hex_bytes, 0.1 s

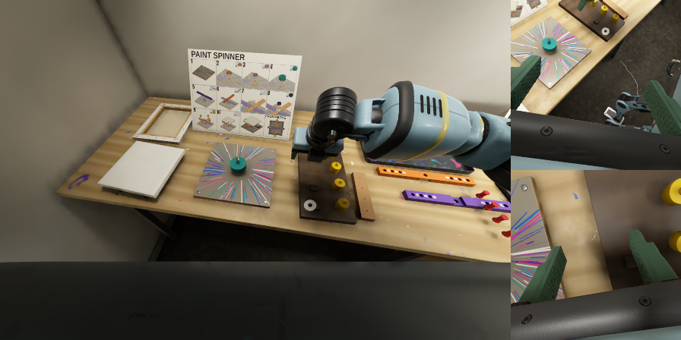R 153 387 342, 4 94 34, 99 1 -15, 68. L -267 80 122, 75 58 31, 38 -1 -92, 110. Base. Head 0 53. Camera 506, 0 80 60, 100 0 0

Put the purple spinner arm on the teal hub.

82A96280E7A380992861D800800800800800800000800800800800800
